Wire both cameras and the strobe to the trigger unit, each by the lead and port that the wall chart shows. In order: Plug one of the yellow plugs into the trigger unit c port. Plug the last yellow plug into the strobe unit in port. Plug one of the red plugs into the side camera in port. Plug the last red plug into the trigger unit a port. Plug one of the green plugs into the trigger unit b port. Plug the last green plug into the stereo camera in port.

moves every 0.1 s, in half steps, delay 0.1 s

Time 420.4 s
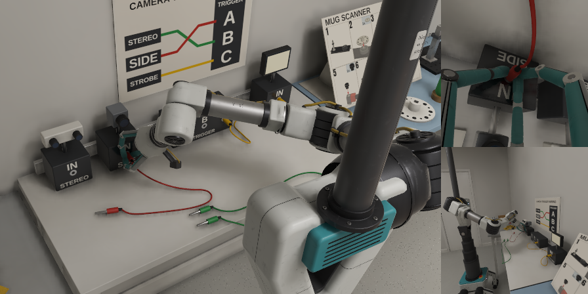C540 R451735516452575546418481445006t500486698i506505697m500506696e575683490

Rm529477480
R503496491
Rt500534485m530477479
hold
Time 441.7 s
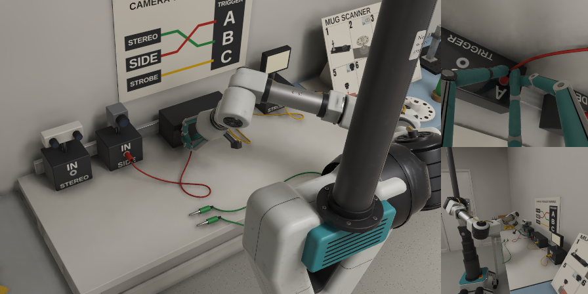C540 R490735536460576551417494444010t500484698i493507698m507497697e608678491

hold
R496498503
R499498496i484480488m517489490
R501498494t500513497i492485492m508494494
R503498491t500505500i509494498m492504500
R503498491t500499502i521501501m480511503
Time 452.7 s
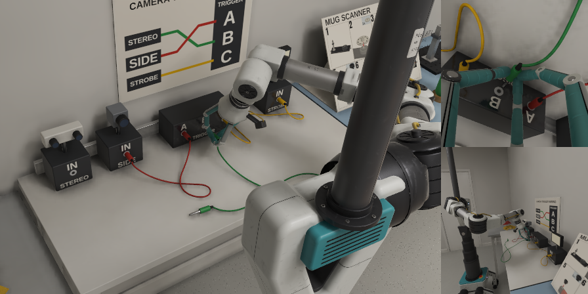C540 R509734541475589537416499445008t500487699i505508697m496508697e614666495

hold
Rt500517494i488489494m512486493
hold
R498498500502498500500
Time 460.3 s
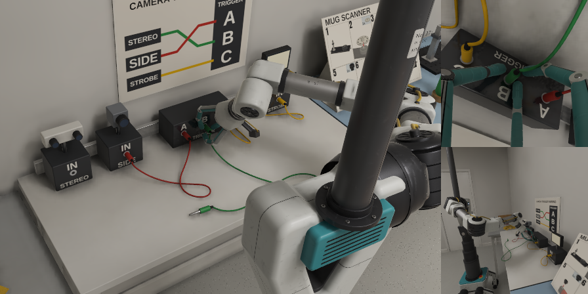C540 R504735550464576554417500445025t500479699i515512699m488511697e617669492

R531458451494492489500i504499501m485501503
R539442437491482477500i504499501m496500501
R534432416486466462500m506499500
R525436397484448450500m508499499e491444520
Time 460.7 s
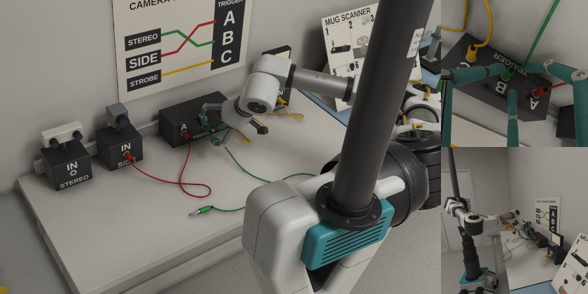C540 R509729542466580550420504440038t500478699i521511700m472513700e621666492

R507456382485432444500i499500499m506499499e467452525
R491478374487422443500i498500500
R480496369486416447500
R476506370487414451500i499500500
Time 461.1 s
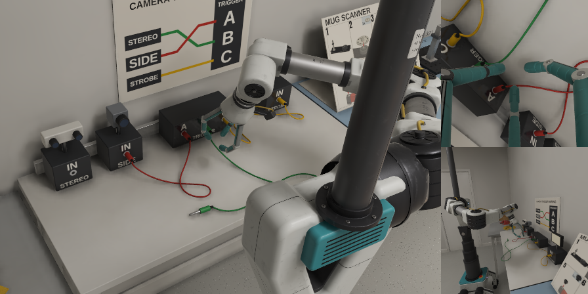C540 R511723522477592533451518415033t500478699i520511700m480512699e618658496

R476510370483412456500
R474512370482412460500
R478514378481414464500
R479514388479422471500
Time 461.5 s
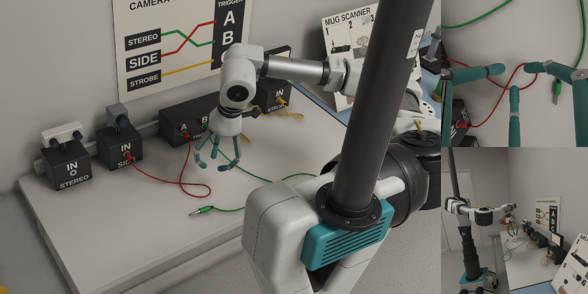C540 R508726501489598516502516401032t500478699i519511699m480512699e606657499

R482512406483432478500
R484510421483444484500
R489506441486458488500
R491504457489470492500
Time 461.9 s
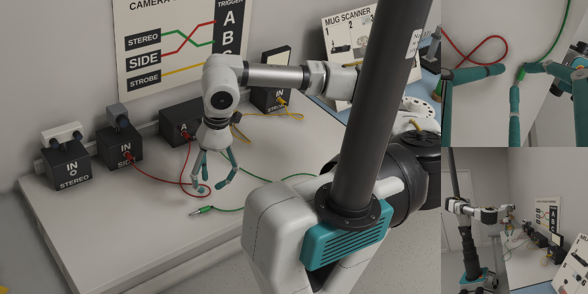C540 R506728484498600503542503409032t500478699i519511699m480512699e594659500

R496502474
R498500486498492498500
hold
hold
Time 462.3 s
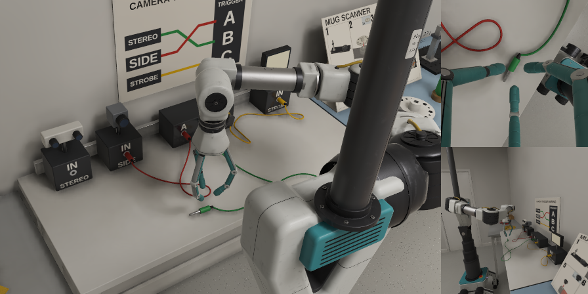C540 R505729481500600500549500413032t500478699i519511699m480512699e592659500

hold
R499514494
R499530490
R500552488500498500500e505516495
R500564488e505524493
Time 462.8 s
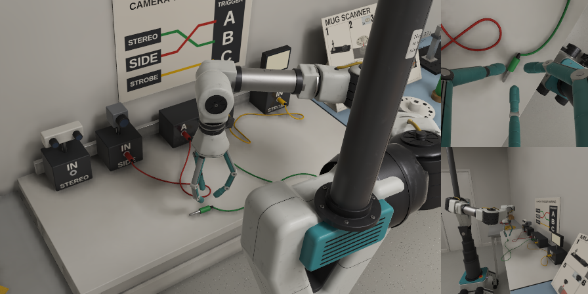C540 R505731480500600500549500413032t500478699i519511699m480512699e592660500

R500562490
R499552492
R499534496
R499522496
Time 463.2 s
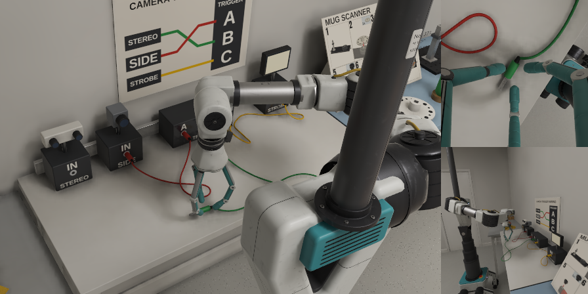C540 R505740479500600500550500413032t500478699i519511699m480512699e592664499

R500512498
hold
hold
hold
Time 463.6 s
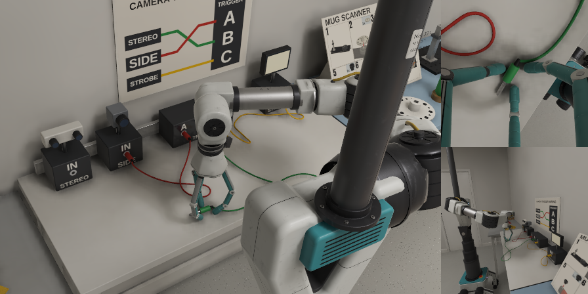C540 R506744479500600500550500413032t500478699i519511699m480512699e592666498

Rm501500500
Rt500502500i498499500m502499500
Rt500504500i496498500m504498500
hold
Rt500504500i496498500m504498500
Rt500504500i496498500m504498500
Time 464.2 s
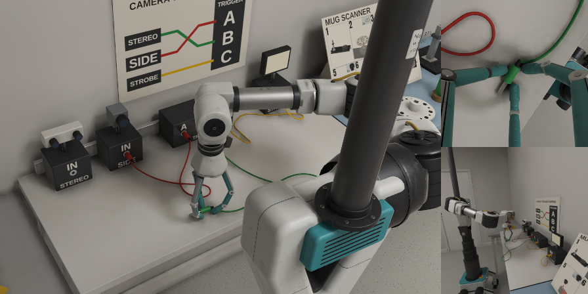C540 R506744479500600500550500413025t500482699i516509699m483510699e592666498

R500498498t500504500m504498500
Rt500499500i496498500m504498500
Rt500505499i493496498m507496498
Rt500519493i477486490m521487490
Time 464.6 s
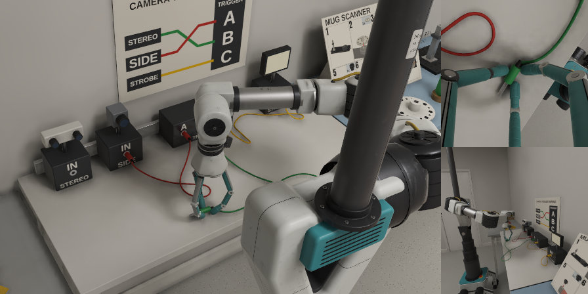C540 R506743479500600500550500413019t500483699i513508699m487508699e592666498

Rt500533485i466479481m533479481
Rt500536483i469477481m531477481
R500498498i468477479m533477480
Rt500534485
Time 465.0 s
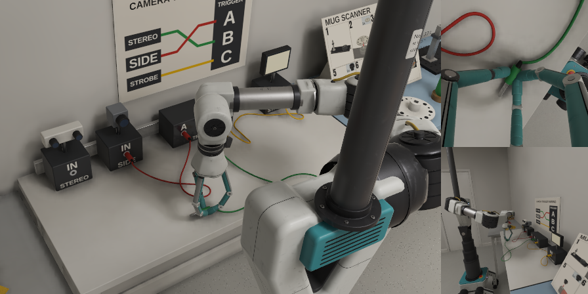C540 R506744479500600500550500413006t500487698i504507696m496507696e592666498

hold
hold
R502498500494500513500t500528488i474480485m525480485
R507500503486500528500t500524491i479483489m521483489
R513502504478500540500t500521493i483485491m517485492
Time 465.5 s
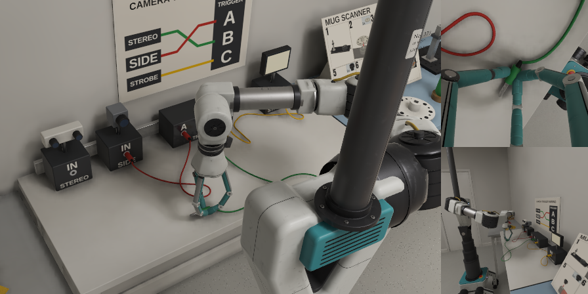C540 R505744479499600499550500413006t500487698i504507696m496507696e593666498

R515504504476500544500t500519494i485487493m515487493
R513506504474500544500t500518494i487488493m513488493
R511508504474500544500t500517495i489489495m512489494
R511510504474500544500t500516495i490489495m511489495
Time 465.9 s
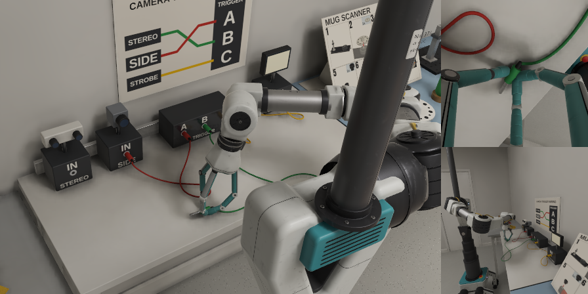C540 R506744479473595485550500413007t500486699i504507696m495507697e616670493

R511512504474500544500t500515495i491489495m510490495
R511512504476500544500
R509514505478502542500i491490496
R507512503484502531500t500514495i492490496m510491495
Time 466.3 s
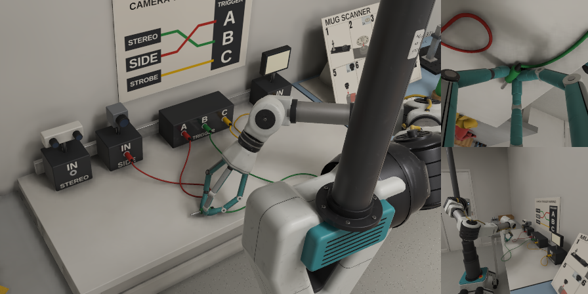C540 R506744479451583472550500413008t500486699i504507696m495507697e630674485

R504508501
R500500498m510490495
R500490498
R499472496
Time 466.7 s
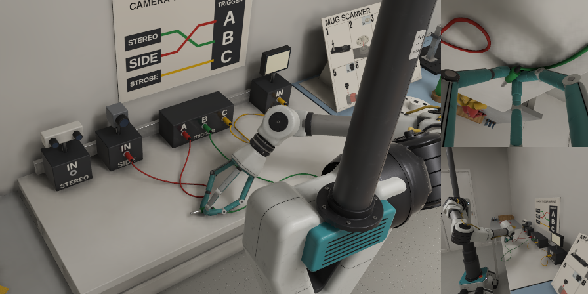C540 R506744479443576468549501413008t500486698i503508696m495507697e633675483

R499458496t500514496
R497460496
hold
hold
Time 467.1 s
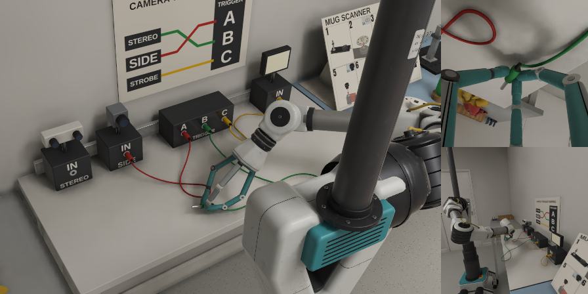C540 R506739479443576468549501413008t500486699i504507697m495507697e634673483

hold
hold
R477492497495510495500t500518493i487488493m513488493
R451484497492522489500t500529488i475481485m526481485
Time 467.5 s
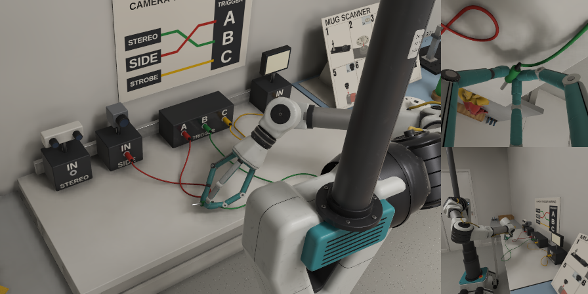C540 R506738479443576468549500413008t500486699i504507697m495507697e634673483

R415476497489538481500t500535484i468477479m533477479
R388468497486554476500i467476479m533476479
R360464497484568472500m533476479e363486557
R340460498481580470500
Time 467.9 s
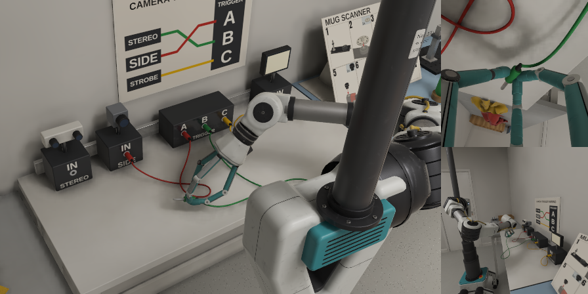C540 R493735480445579475528490405006t500487698i503507696m496507696e624673488

R325466494482588472500
R318472489482590474500
R317486483485592480500
R319496479486590486500
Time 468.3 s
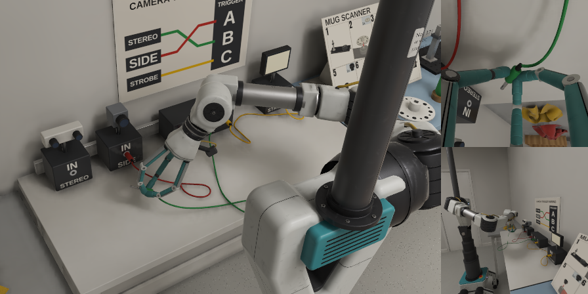C540 R465730480450586491480479404006t500487698i503507696m496507696e594671496

R331506479488586490500
R346510485489580494500
R377512500491570497500
R407512516496560501500
